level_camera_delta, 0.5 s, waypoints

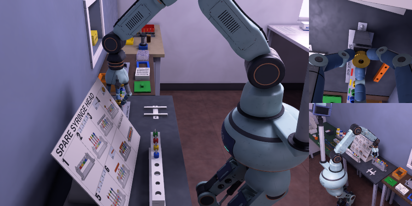R -144 529 942, 0 100 0, -94 0 35, 24, tips 0 -19 146, 17 10 145, -19 10 145. Base. Camera 1452, 1 49 87, 100 -1 0

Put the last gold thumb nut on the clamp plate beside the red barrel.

R498501501500533500485t500510496i485496494m514494494 B500500500
